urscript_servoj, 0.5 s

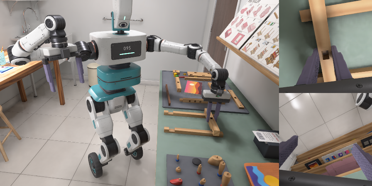R joints 147 88 -109 121 -70 114 -157, 313 -394 1024, 14 3 -99, -26 97 0, 128. L joints 89 30 -100 55 -84 79 -14, 618 267 790, 5 -3 -100, -63 -78 -1, 28. Torso joints 272. Base. Camera 1152 -564 1379, -75 49 -44, 54 84 3
servoj([2.5682, 1.5342, -1.8962, 2.1165, -1.2180, 1.9848, -2.7399]) # right
rq_move(0) # right
servoj([1.5614, 0.5282, -1.7384, 0.9658, -1.4730, 1.3722, -0.2513]) # left
rq_move(200) # left
set_torso([0.272])
set_base([0.000, 0.000, 0.0000])

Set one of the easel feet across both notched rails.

servoj([1.5474, 0.4706, -1.7248, 0.8381, -1.4365, 1.4207, -0.3227]) # left
rq_move(254) # left
set_base([0.000, 0.000, -0.0001])
